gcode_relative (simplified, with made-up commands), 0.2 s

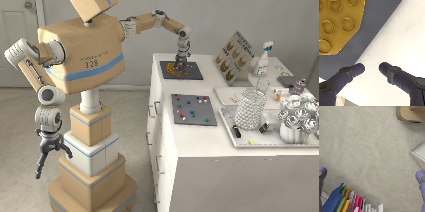R 405 -524 176, 0 0 -100, 0 100 0, 126, tips 0 -74 146, 0 74 147. L 188 649 58, 0 1 -100, 99 -11 0, 20, tips 0 18 146, 0 -18 146. Base. Camera 1188 -994 1071, -47 68 -56, 78 62 9

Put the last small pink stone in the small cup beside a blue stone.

T2 G91 G1 X27.6 Y-38.9 Z-0.1 A0.3 B0.2 C-5.4 S20.2
